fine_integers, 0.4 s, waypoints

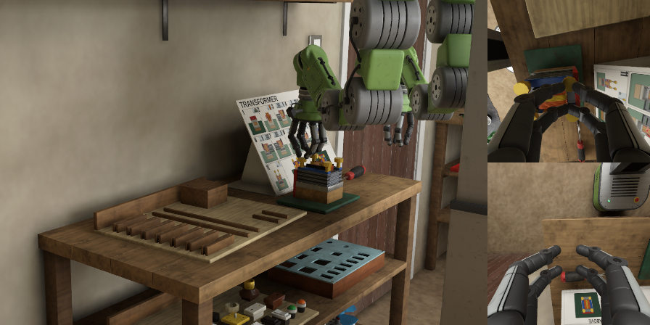R 332 -505 135, 0 0 -100, 0 100 0, 22, tips 18 -19 147, 18 19 147, -18 19 147, -18 -19 146. L 445 -145 139, 0 0 -100, 99 -13 0, 9, tips 20 12 145, 18 -13 146, -18 -5 143, -18 5 142. Base. Camera -513 1476 536, 57 -79 -22, -81 -59 2
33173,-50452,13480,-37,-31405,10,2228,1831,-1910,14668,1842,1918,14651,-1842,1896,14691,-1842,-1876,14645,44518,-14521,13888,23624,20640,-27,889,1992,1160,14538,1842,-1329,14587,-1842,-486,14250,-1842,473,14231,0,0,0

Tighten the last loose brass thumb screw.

33208,-50445,13477,-38,-31402,14,2257,1831,-1988,14626,1842,1954,14658,-1842,1914,14660,-1842,-1892,14705,43805,-14099,13604,27729,14720,-42,0,1824,-1444,12940,1842,2576,11986,-1842,2409,12254,-1842,-2415,12236,4,-16,-1
